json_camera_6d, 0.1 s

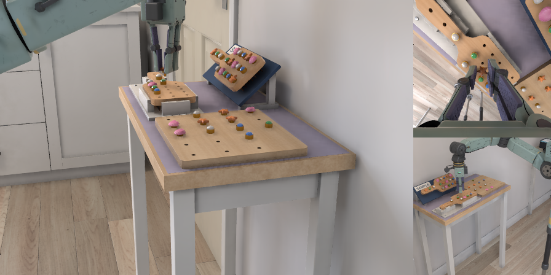R -94 -166 1163, 0 94 34, 89 15 -43, 20. Camera 317, 0 -94 -34
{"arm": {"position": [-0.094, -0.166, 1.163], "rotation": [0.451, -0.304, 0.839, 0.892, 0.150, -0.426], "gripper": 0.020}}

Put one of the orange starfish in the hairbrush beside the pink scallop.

{"arm": {"position": [-0.094, -0.149, 1.169], "rotation": [0.451, -0.303, 0.839, 0.892, 0.150, -0.426], "gripper": 0.000}}
